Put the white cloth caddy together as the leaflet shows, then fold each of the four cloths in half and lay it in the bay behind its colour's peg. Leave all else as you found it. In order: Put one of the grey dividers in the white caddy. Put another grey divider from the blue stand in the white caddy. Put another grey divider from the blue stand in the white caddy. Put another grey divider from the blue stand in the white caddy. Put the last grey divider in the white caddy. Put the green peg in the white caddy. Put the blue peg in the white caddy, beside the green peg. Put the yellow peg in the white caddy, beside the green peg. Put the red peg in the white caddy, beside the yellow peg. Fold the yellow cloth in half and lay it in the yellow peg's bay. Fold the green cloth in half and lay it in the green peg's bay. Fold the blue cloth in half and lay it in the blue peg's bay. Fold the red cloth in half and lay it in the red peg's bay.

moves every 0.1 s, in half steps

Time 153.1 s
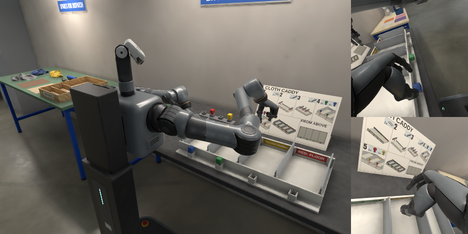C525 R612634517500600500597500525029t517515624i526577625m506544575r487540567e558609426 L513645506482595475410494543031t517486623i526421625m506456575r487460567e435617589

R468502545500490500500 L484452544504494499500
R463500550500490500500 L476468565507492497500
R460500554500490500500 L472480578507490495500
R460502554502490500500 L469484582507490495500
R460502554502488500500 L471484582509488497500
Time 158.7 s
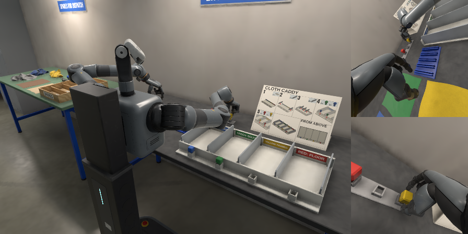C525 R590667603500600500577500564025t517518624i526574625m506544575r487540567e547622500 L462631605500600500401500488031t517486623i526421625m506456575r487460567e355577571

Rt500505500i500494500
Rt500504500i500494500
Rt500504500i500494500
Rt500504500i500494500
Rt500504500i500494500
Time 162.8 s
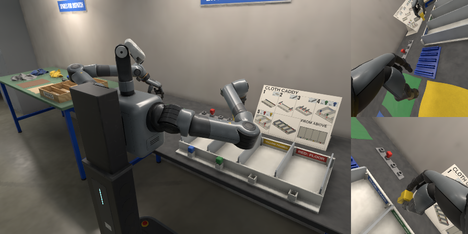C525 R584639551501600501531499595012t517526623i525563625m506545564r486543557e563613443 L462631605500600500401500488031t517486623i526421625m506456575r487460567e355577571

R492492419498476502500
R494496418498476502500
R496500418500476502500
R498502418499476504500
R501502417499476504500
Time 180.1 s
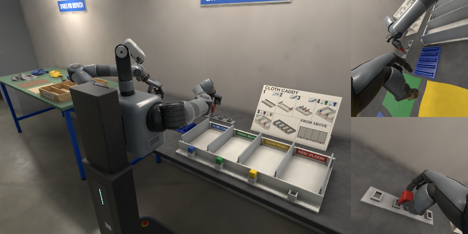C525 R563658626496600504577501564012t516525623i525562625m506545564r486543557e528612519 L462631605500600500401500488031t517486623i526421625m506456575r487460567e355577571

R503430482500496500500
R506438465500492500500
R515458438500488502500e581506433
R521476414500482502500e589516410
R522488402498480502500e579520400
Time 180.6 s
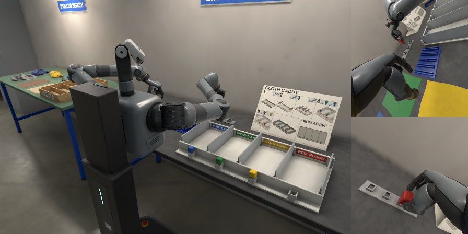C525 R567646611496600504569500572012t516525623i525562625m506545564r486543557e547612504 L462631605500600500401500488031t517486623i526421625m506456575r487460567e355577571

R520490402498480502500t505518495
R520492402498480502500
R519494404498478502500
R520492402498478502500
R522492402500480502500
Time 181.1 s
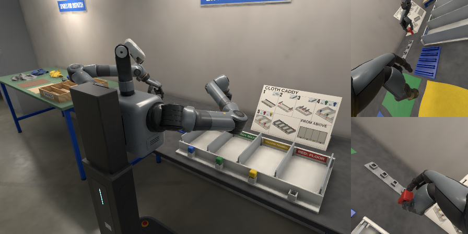C525 R572643584496600503554500584012t517525623i525563625m506545564r486543557e560616476 L462631605500600500401500488031t517486623i526421625m506456575r487460567e355577571

R522492402500480502500e523488396
R520492402498480502500e516478399
R519492404498480502500
R519492404498478502500
R522492402498478502500
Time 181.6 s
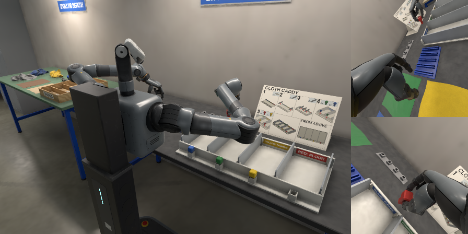C525 R577640558496600501537500593012t517525623i525563625m506545564r486543557e564611448 L462631605500600500401500488031t517486623i526421625m506456575r487460567e355577571

R522494402498480502500
R522494402500480502500
R524494403500480502500
R526498403498478502500
R528502401497478504500e457404433
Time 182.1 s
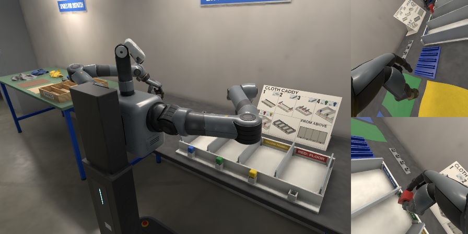C525 R583639531495600500518501598012t517525623i525563625m506545564r486543557e557596423 L462631605500600500401500488031t517486623i526421625m506456575r487460567e355577571

R528502401499478504500e448376452
R527502403500478502500e443364480
R527502405500478502500
R529498406500478502500
R529498406500478502500
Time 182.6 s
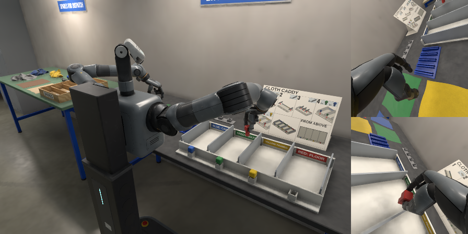C525 R590639505495600499496501600012t517525623i525563625m506545564r486543557e543565417 L462631605500600500401500488031t517486623i526421625m506456575r487460567e355577571

R532500402500478502500
R532502402500478500500
R530502404500478500500e490502486
R529500404500478502500
R529500404500478502500
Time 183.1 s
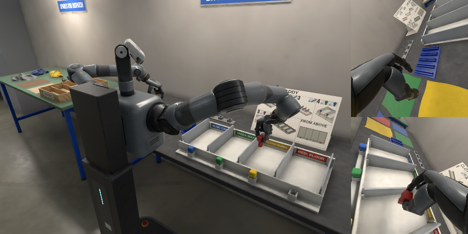C525 R597639479496600498476500597012t517525623i525563625m506545564r486543557e539562414 L462631605500600500401500488031t517486623i526421625m506456575r487460567e355577571

R529502404500478502500
R529502404500478502500
R530504402498480500500
R530502402498478500500
R527502403500478502500
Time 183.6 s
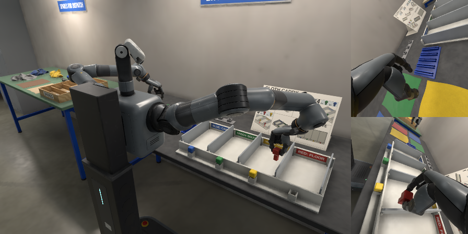C525 R605639452496600497456501590012t517525623i525563625m506545564r486543557e540565414 L462631605500600500401500488031t517486623i526421625m506456575r487460567e355577571

R529502404500478502500
R529504404498478500500
R527506407498480500500
R522520421500482500500
R517538438500486500500
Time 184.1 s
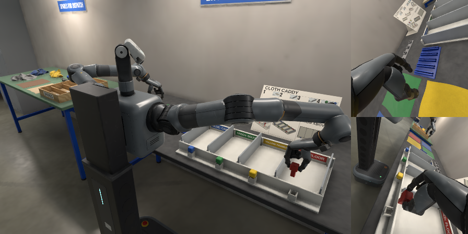C525 R611642429497600497440500580012t517525623i525563625m506545564r486543557e546574415 L462631605500600500401500488031t517486623i526421625m506456575r487460567e355577571

R510556465498492500500
R504564487
R501558496
R500544498
R498524500500500500500
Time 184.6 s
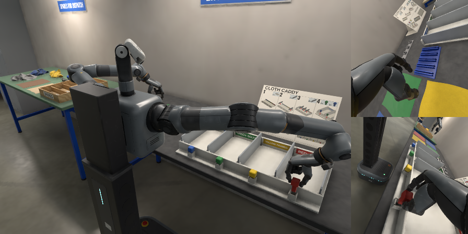C525 R612656425496600496438501578012t517525623i525563625m506545564r486543557e551582416 L462631605500600500401500488031t517486623i526421625m506456575r487460567e355577571

hold
R500500500
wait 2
R502502502
R502504502
R502506500
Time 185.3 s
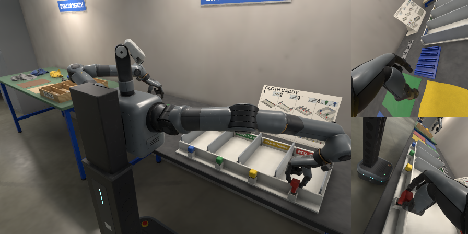C525 R613657426496600496438501578012t517525623i525563625m506545564r486543557e551583416 L462631605500600500401500488031t517486623i526421625m506456575r487460567e355577571

R500508500
R500510500
R500510500
R500508500
R498508500
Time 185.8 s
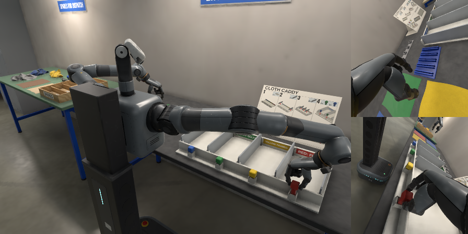C525 R613660426496600496438501578012t517525623i525563625m506545564r486543557e552584417 L462631605500600500401500488031t517486623i526421625m506456575r487460567e355577571

R498510500
R500510500
R500508500
R500508500t505518495i498482493
R500510500
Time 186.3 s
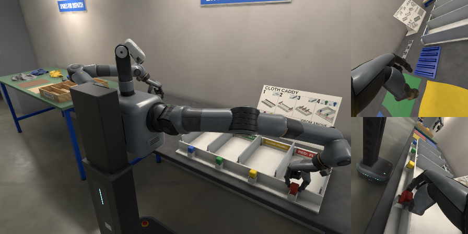C525 R613663426496600496438501578012t517525623i525563625m506545564r486543557e552585417 L462631605500600500401500488031t517486623i526421625m506456575r487460567e355577571

R500510500
R500508500
R500508500
R498510500
R498510500
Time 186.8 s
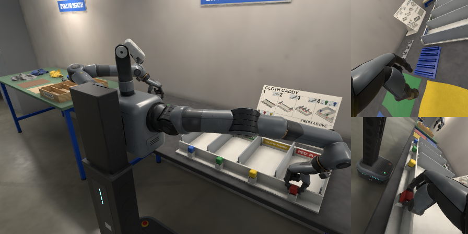C525 R613665425497600496438501578013t518525623i525563625m506545564r486543557e552587417 L462631605500600500401500488031t517486623i526421625m506456575r487460567e355577571

R500510500
R500512502
R502500500
R502500500
hold
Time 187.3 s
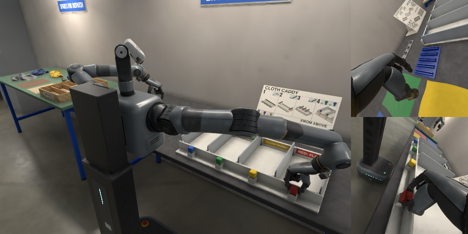C525 R613665425496600496438501578013t518524623i525562625m506545564r486543557e553587417 L462631605500600500401500488031t517486623i526421625m506456575r487460567e355577571

hold
hold
hold
Rt502514497i499487496
Rt501505499i500496499
Rt500499500i500501500
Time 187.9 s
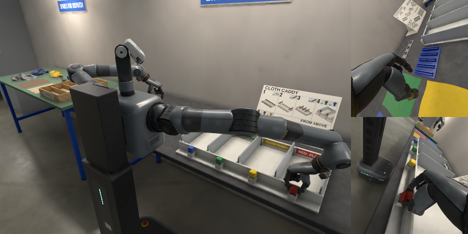C525 R613665426497600496438501578014t518523623i525563625m506545564r486543557e553587417 L462631605500600500401500488031t517486623i526421625m506456575r487460567e355577571

Rt500499500i500501500
Rt500498500i500501500
Rt500498500i500502500
Rt500495500i500507500m500500502r500499501
Rt500490500i501513500m500499505r500499505
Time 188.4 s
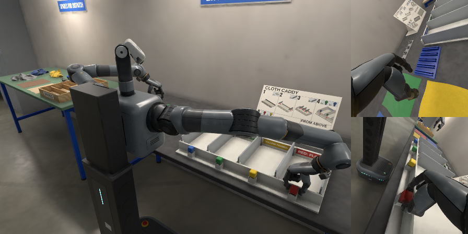C525 R613666426496600496438501578022t518519623i525569625m506545565r487542558e553587417 L462631605500600500401500488031t517486623i526421625m506456575r487460567e355577571

Rt499492500i501512500m500500506r500499505
Rt499496500m500500506r500499506
Rm500500506r500499505
Ri500501500r500499504
Rt500501500
Rm500500501
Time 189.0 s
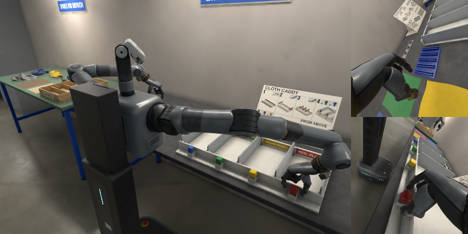C525 R613665426496600496438501578031t517513623i526579625m506544574r487540566e553587417 L462631605500600500401500488031t517486623i526421625m506456575r487460567e355577571

hold
hold
Re503494507
R500500502
R500498502500498500500
R498500500e504494509
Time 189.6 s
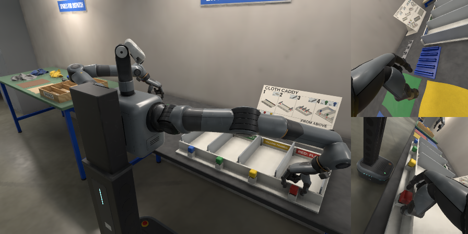C525 R613665426496600496438501578031t517514623i526579625m506544575r487540566e553586418 L462631605500600500401500488031t517486623i526421625m506456575r487460567e355577571

Re506490513
hold
R500500500
Re504496509
hold
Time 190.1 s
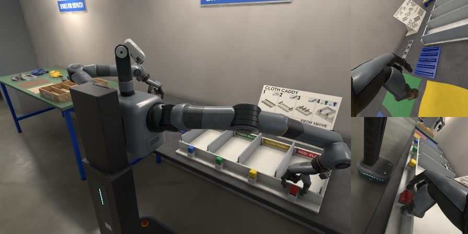C525 R613666426496600497437500578031t517514623i526579625m506544575r487540566e554585420 L462631605500600500401500488031t517486623i526421625m506456575r487460567e355577571

R502490502e501490506
R500478498e494486499
R500464498e489484492
R498454498
R500442502
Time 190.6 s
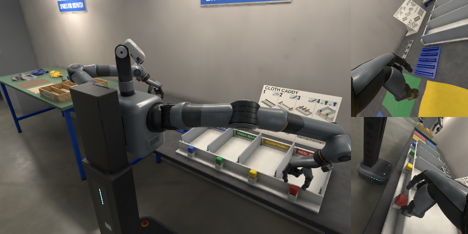C525 R613657425496600496438500578031t517514623i526579625m506544575r487540566e552581419 L462631605500600500401500488031t517486623i526421625m506456575r487460567e355577571

R502434502498500500500
R499432508498502500500
R493434519500506500500
R485450536500514498500
R478468557500522498500
